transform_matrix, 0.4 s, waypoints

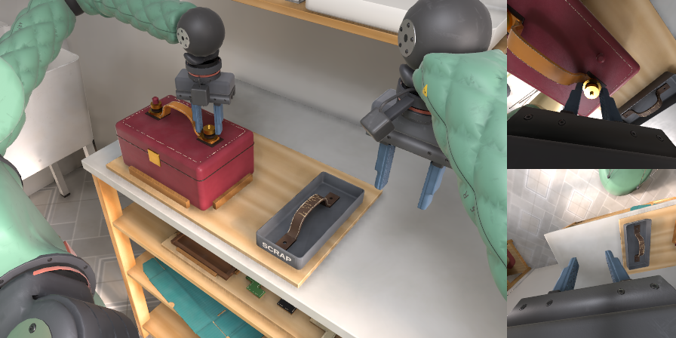R 503 -381 312, 0 0 -100, -16 99 0, 50. L 522 86 170, 0 0 -100, 60 -80 0, 32. Camera 61 -595 708, 51 59 -63, 75 -66 -1
right matrix: -0.988 -0.156 -0.003 0.503 -0.156 0.988 0.002 -0.381 0.003 0.002 -1.000 0.312; gripper: 0.050
left matrix: 0.799 0.602 -0.001 0.522 0.602 -0.799 0.002 0.086 0.001 -0.002 -1.000 0.170; gripper: 0.032

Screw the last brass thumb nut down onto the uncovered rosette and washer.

right matrix: -0.988 -0.156 -0.003 0.503 -0.156 0.988 0.002 -0.382 0.002 0.002 -1.000 0.312
left matrix: 0.016 1.000 -0.003 0.522 1.000 -0.016 0.003 0.086 0.003 -0.003 -1.000 0.171
